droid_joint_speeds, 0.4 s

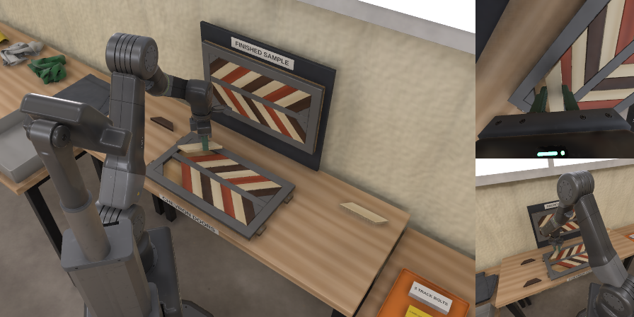R joints 29 40 90 0 51 65, 452 -292 69, -1 0 -100, -100 6 1, 30. Torso joints 478. Base. Camera -690 -170 1124, 70 -15 -70, -21 -98 -1

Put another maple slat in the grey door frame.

[-0.04, 0.08, 0.01, 0.01, -0.08, 0.07, 0.82, 0.000, 0.000, 0.000, 0.000]
